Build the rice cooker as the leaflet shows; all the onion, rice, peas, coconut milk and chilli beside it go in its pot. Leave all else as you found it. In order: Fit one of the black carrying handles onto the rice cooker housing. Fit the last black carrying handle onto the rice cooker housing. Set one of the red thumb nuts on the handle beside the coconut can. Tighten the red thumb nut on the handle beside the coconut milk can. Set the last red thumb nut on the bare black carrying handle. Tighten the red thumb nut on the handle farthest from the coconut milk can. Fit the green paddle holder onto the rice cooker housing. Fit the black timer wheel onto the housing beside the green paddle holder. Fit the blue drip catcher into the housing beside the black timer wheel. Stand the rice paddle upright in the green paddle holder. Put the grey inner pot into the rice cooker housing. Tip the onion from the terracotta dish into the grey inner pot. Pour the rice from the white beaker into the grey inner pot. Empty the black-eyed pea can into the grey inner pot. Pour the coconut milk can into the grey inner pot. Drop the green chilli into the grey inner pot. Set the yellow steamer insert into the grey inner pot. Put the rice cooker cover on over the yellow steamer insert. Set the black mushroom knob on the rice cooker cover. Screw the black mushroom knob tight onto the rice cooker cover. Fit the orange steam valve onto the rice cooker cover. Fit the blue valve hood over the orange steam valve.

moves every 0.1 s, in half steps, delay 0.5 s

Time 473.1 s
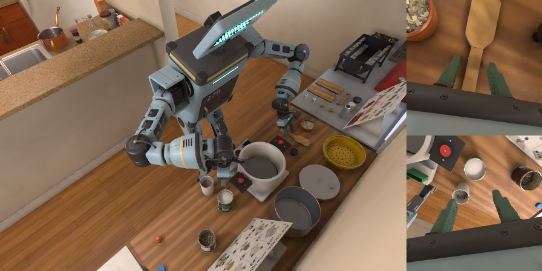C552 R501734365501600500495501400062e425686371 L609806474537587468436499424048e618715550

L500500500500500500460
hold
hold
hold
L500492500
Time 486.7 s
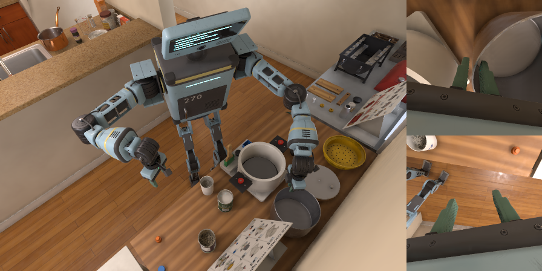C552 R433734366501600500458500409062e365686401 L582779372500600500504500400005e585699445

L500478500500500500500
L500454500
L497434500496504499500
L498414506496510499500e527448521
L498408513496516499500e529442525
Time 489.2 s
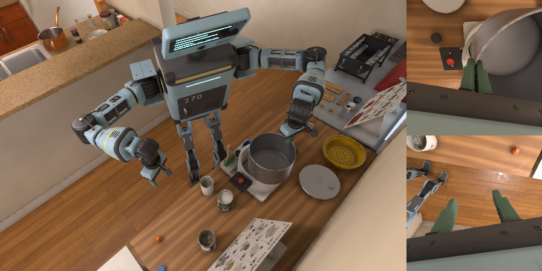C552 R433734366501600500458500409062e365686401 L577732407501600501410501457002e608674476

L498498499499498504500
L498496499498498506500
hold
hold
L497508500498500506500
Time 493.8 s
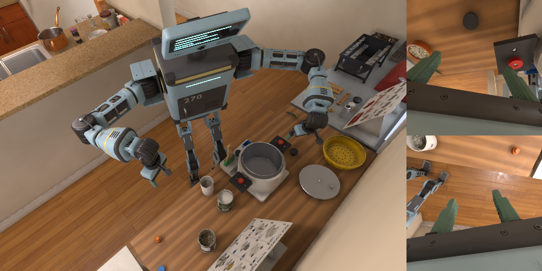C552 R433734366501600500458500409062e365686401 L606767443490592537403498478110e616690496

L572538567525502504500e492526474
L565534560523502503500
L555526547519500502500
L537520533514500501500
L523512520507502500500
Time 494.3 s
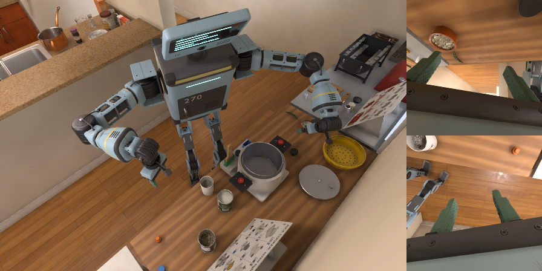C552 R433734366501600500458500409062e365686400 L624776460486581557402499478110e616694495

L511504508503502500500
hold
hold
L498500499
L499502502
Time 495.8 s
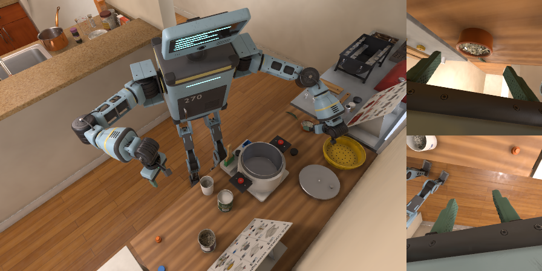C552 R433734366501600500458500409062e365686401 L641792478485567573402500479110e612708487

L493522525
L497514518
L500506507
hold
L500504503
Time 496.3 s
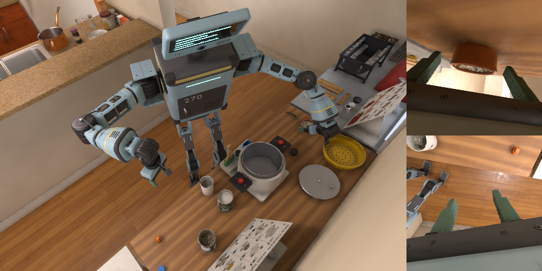C552 R433734366501600500458500409062e365686401 L639803488485567573402500479110e611712490

L500504503500500500494
hold
L500504503500500500494
hold
L500504503500500500494
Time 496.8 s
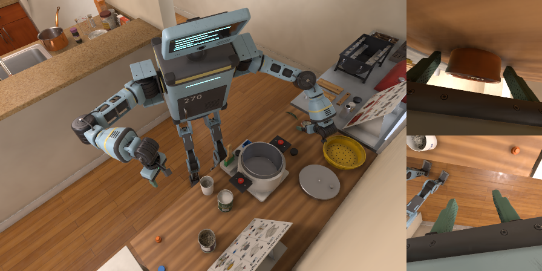C552 R433734366501600500458500409062e365686401 L638807491485567573402500479110e611714492

hold
L499504502500500500494
hold
L500504503500500500494
hold
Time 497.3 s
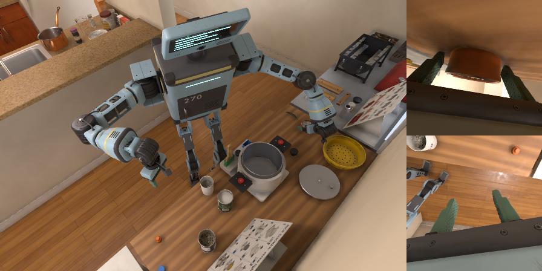C552 R433734366501600500458500409062e365686401 L638807491485567573402500479095e611714492

L499504502500500500494
hold
L499504502500500500494
hold
L499504502500500500494
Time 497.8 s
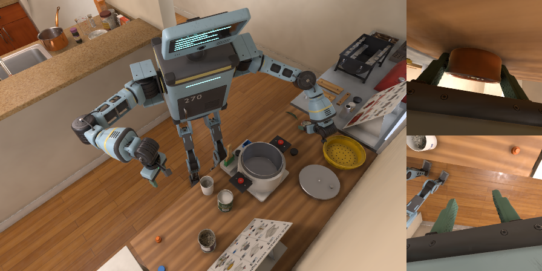C552 R433734366501600500458500409062e365686401 L638807491485567573402500479083e611714492

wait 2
L499492502
L497476500
L494452495499504502500
L484438485497508500500
L463438467494518501500
L442444451490528503500e512450521
L433448442489532504500
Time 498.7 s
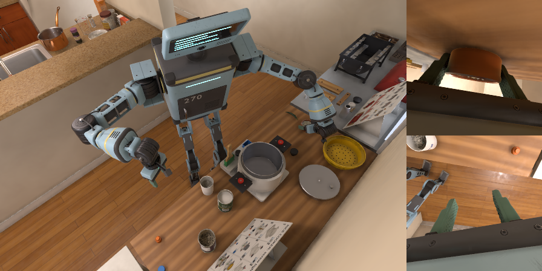C552 R433734366501600500458500409062e365686401 L638805492485567573402500479081e612713492

L430450440489534504500
L429452438489534504500
L428450436489534504500
L429450438489534504500
L428450436489536504500e497478468
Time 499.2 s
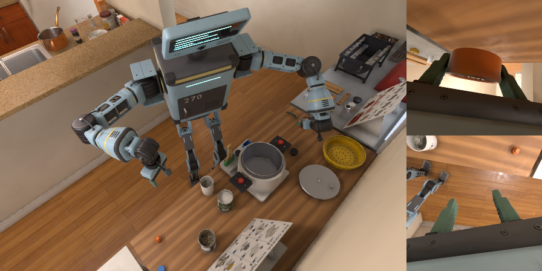C552 R433733366501600500458500409062e365686401 L628790483496571570400499496080e616701500

L430452437490536503500e494478458
L430452437490534503500e491480453
L428454436490536503500e487482445
L427458434492538501500e482482434
L424464435496538499500e475484423
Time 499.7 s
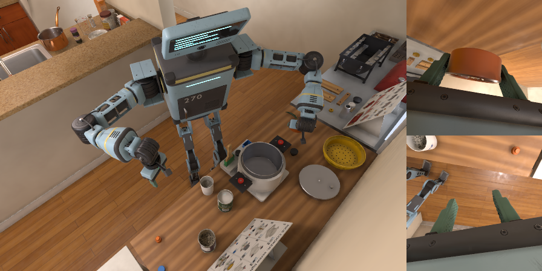C552 R433734366501600500458500409062e365686401 L609777466515578560404496528080e616694499

L425466430496538499500e466484416
L425470430497538498500e458484413
L424472432496540495500e449482409
L422474431498540493500e436466406
L422478428500540493500e427466407
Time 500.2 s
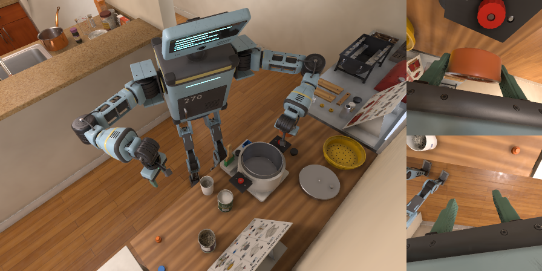C552 R433734366501600500458500409062e365686400 L587764447534583544422499562080e612688480

L422484428500540493500e421480415
L420494430502540491500e412482418
L420494427501540488500e396472422
L419500428502540487500e395488430
L418504426502540487500e399504441
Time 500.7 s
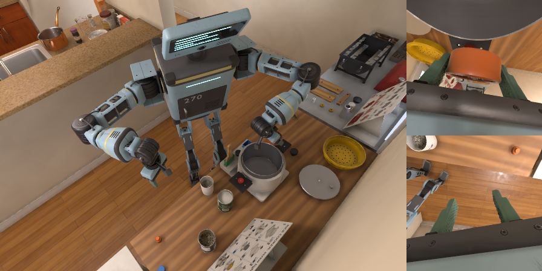C552 R433733366501600500458500409062e365686401 L567757428551582526450503587080e596681456

L420512427504540488500e400516450
L424516432503538490500e405516460
L428516436499534494500e422514474
L453510457487526518500
L478500476475516543500
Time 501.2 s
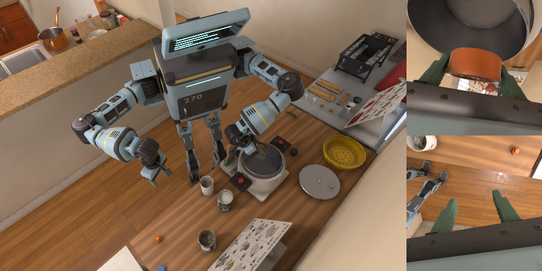C552 R433734366501600500458500409062e365686401 L544756408566575506486504599080e570678436

L502490494469506557500e619494548
L512488504469500561500
L514488508470498560500
L511490508472500557500
L512490507473500555500
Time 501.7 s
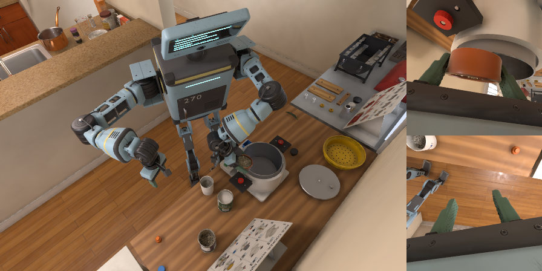C552 R433734366501600500458501409062e365686401 L529759395557580482512513598080e561679432

L515490506473500555500
L514494508477500547500
L514496508479500542500
L512498507481500538500
L512498507482500537500e542526577
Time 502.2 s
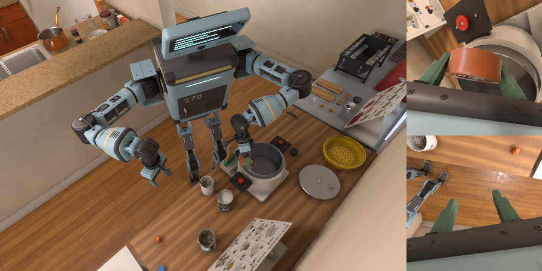C552 R433734366501600500458500409062e365686401 L531756396514591461499540592080e588682447

L514498508482500537500
L514498508481500538500
L515494506481500536500
L515496506483500532500
L514494505484500531500
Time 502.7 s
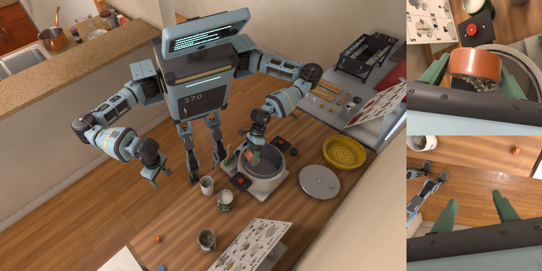C552 R433734366501600500458500409062e365686401 L535755398478579443479553582080e607692471

L512492507485500529500
L514490508487502528500
L516488509487502528500
L517486508485500529500
L515482506485500529500
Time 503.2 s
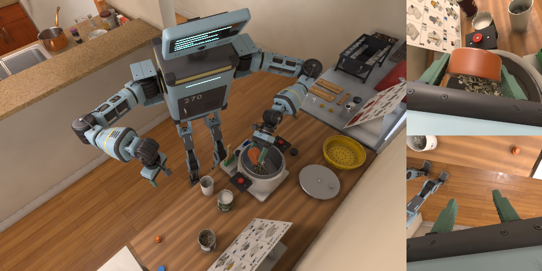C552 R433734366501600500458500409062e365686401 L539754400454556431459555572080e615701493

L515476506487500528500
L516470509487500528500
L516468509487500528500
L517466508485500526500
L514470505487500523500e496516522
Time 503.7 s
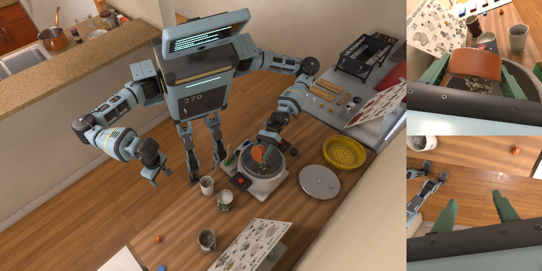C552 R433734366501600500458500409062e365686401 L543750402441532426445551566080e615705504

L511478506491500518500e496514515
L505488504
hold
hold
hold
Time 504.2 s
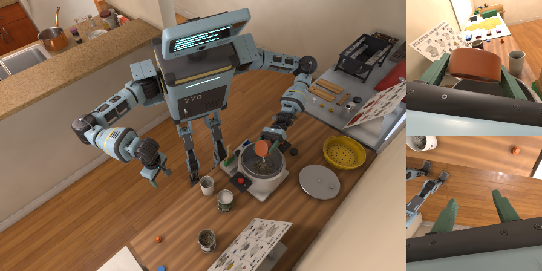C552 R433734366501600500458500409062e365686401 L548742404436508423433544560080e615709511

hold
hold
hold
hold
hold
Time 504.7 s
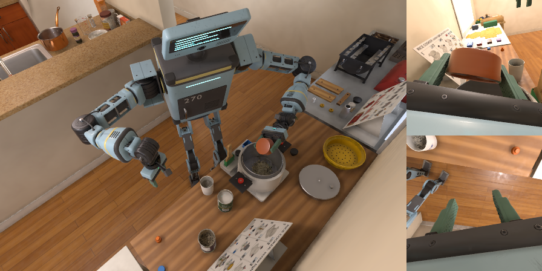C552 R433734366501600500458500409062e365686400 L548741405436504423431542559080e615709512

L495506496503500492500
L489514494508500483500
L482522491513500472500
L477530490519500464500
L476530489521500458500
L477530487521498456500
L478528489521498456500e497460438
L476528489525500454500e491464426
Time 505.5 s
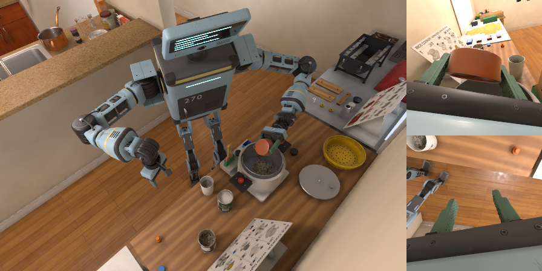C552 R433734366501600500458500409062e365686400 L547743404437513424435546561080e615708509

L472528487529500445500e479454399
L471524485534500435500
L475512486531500436500
L480508490528500443500
L488502493520500460500
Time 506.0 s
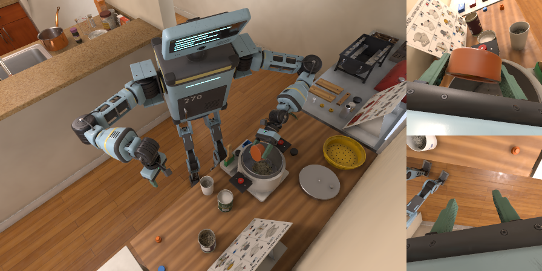C552 R433734366501600500458500409062e365686401 L540751401450550429455555570080e615697493

L492498497513500477500
L498498499506500489500
L500498500
hold
hold
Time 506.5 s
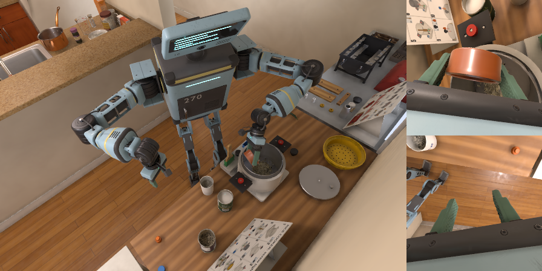C552 R433734366501600500458500409062e365686401 L534755397487584448485550585080e603683464

hold
Le505522504
Le510544507
Le510554510
Le508554513
Le504552511
